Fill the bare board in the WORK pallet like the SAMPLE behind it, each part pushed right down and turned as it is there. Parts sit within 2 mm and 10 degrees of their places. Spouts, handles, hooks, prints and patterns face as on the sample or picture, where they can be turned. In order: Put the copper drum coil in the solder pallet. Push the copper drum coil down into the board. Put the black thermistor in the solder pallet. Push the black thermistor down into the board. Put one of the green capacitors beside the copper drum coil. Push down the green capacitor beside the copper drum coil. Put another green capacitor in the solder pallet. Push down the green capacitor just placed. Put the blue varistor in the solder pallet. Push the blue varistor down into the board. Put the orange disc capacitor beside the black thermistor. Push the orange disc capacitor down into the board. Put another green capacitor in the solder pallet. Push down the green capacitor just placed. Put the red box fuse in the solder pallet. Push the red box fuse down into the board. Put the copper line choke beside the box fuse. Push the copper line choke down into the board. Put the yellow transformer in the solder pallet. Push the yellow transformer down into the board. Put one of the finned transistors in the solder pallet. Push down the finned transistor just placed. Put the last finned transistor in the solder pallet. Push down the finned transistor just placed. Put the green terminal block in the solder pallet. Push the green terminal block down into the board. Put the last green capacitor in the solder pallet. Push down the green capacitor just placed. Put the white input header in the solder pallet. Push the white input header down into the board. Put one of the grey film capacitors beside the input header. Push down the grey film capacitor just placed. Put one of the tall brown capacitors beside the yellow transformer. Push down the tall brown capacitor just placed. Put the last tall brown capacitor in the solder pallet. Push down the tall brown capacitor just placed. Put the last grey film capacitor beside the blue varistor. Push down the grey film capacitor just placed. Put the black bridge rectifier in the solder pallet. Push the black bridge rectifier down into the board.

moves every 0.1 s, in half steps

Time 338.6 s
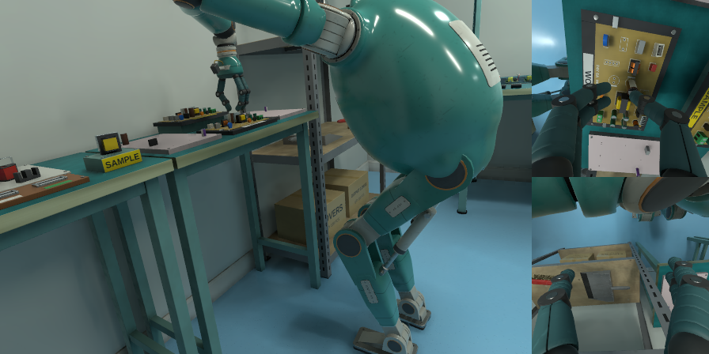C517 R589475588500600501438500422126t500425646i512574647m488574647e644452626 L470517514499600501413499550025t500521645i512479646m488479647e464447440

L503506499
L500508500
L498512499
L498512499
L498514499t500501501m500501500
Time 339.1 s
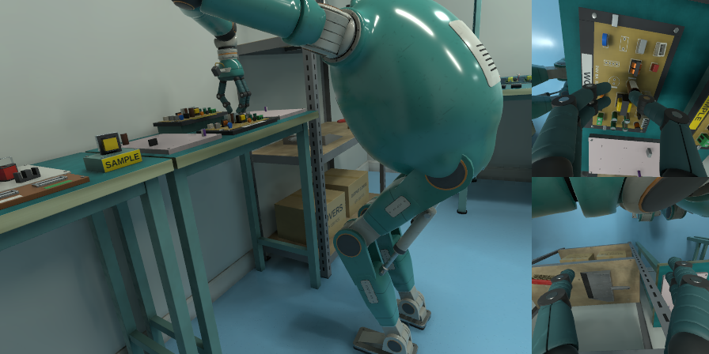C517 R589475588500600501438500422126t500425646i512574647m488574647e644452626 L470519514498600501413498550024t500521645i512479646m488479647e464447441

L498514499
L500514500
L500514500t500502501
Lt500503502
Lt500504502
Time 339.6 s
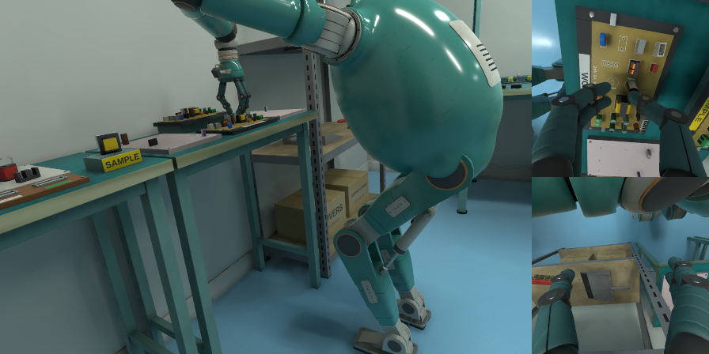C517 R589475588500600501438500422126t500425646i512574647m488574647e644452626 L470520515498600501413497550023t500519644i512479646m488480647e464448441

hold
L501510498t500503501m500501499
L501502498t500503502i500501500m500501500
L496492495497498496500
L475486488499492497500t500503502
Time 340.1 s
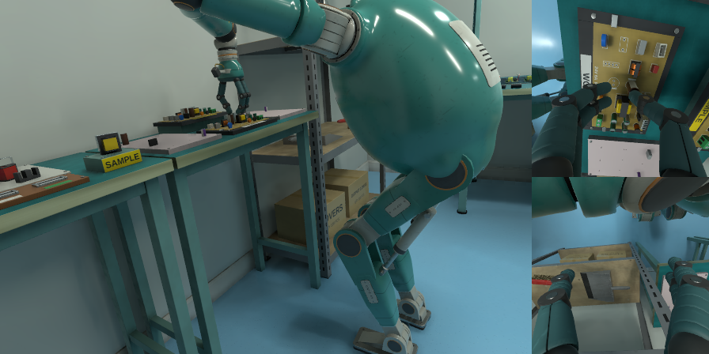C517 R589476588500600500438500422126t500425646i512574647m488574647e644452626 L469519514499600500413499550024t500522646i512480646m488480647e464448440

L448486478501484498500t500500501
L416492462500472500500t500499499
L387496448500462500500
L373500441500458500500t500499499
L368500438500456500500e507510479
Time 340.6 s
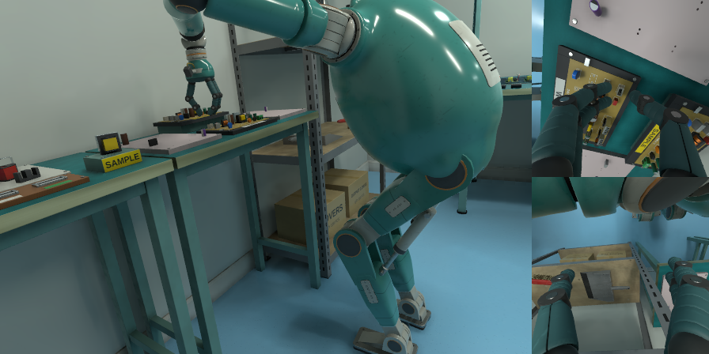C517 R589475588500600501438500422126t500425646i512574647m488574647e644452626 L445517503500600501403499524024t500521645i512480646m488481647e466451431

L366500437499456502500e502500497
L365500439499456502500e494500510
L366500441499456502500
L367500440499458502500
L381502447499462502500
